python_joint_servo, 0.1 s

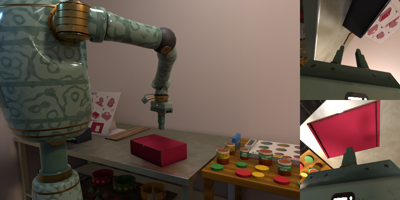R joints 85 12 -124 72 114 -63 78, 475 -89 998, -1 2 -100, 3 100 2, 0. L joints 24 51 -126 99 -19 -125 116, 200 334 931, 95 10 -29, 24 35 91, 36. Torso joints 537. Base. Camera -266 -975 1273, 60 79 -12, 79 -61 -4
right.servo_j([1.486, 0.212, -2.167, 1.259, 1.996, -1.103, 1.362])
right.gripper.move(0.000)
left.servo_j([0.412, 0.899, -2.200, 1.726, -0.339, -2.176, 2.032])
left.gripper.move(0.036)
torso.move(0.537)
base.move(0.000, 0.000, 0.000)

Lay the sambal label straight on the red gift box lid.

right.servo_j([1.484, 0.211, -2.168, 1.257, 1.993, -1.099, 1.360])
left.servo_j([0.283, 0.927, -2.153, 1.493, -0.447, -2.273, 2.133])
